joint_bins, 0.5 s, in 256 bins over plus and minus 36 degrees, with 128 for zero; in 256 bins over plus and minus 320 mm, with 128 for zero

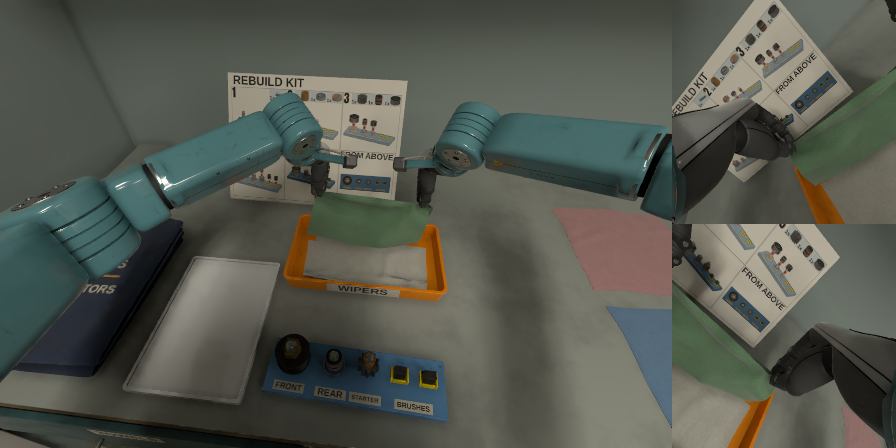R joints 101 18 -106 69 -116 55 -116, 670 -104 127, 0 0 -100, 100 0 0, 0, tips 15 34 124, 20 46 124, 5 47 124. L joints 81 18 -71 70 41 -72 51, 669 107 128, 1 0 -100, -100 0 -1, 0, tips 17 -45 125, 22 -59 125, 4 -47 126. Torso joints 282. Base. Head 7 45. Camera 159 10 540, 71 9 -70, 12 -99 0

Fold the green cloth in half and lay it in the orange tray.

124 144 120 175 99 135 169 0 128 128 128 128 128 128 128 128 128 113 147 118 174 116 120 157 0 128 128 128 128 128 128 128 128 128 128 128 128 128 128 128
